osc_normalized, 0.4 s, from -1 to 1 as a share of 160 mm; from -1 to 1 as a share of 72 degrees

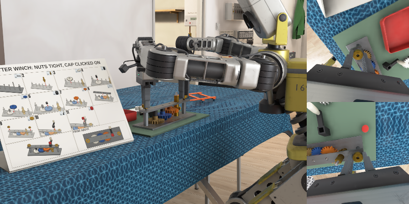R 400 -101 96, 1 0 -100, -16 -99 0, 29. L 458 148 97, -1 0 -100, 61 -79 -1, 27. Base. Camera -130 1416 367, 40 -90 -19, -92 -40 0

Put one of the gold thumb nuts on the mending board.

[0.000, -0.003, 0.004, 0.000, 0.000, 0.666, 0.99, 0.001, 0.003, 0.001, -0.005, -0.003, 0.665, 0.98, 0.000, 0.000, 0.000]
